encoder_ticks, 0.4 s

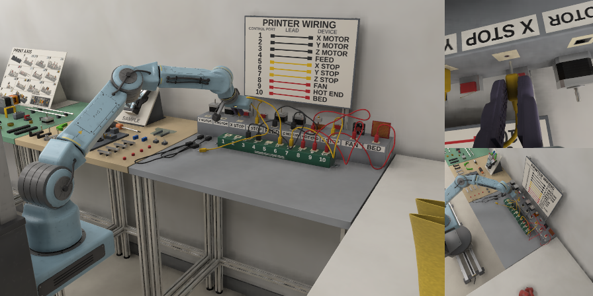R joints -7 56 -56 61 58 63 -70, 800 -181 963, 66 0 -75, -1 100 0, 12. Torso joints 399. Base. Camera -639 -989 1419, 80 49 -34, 52 -86 -1
1974,2680,1413,2740,2712,2763,1250,12,399,0,0,2048

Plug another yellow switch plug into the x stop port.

1970,2671,1421,2767,2733,2740,1228,0,399,0,0,2048
